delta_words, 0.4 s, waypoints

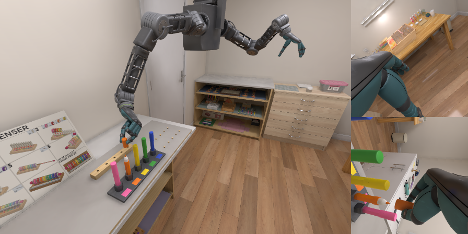R -209 363 541, -32 59 -74, 91 -1 -40, 7, tips 15 31 124, 16 60 125, 7 45 63, -10 43 56. L 755 93 1118, 0 100 0, -81 0 59, 96, tips 15 12 123, 21 -106 124, 4 -106 125, -13 -107 122. Base. Camera 570, -1 43 90, 100 1 0

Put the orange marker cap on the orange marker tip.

R left 1 down 12 near 22 tipnear 3 cw 3 tipleft 2 close 7t504530488i506471486m500500500r500500500 L right 0 B500500500
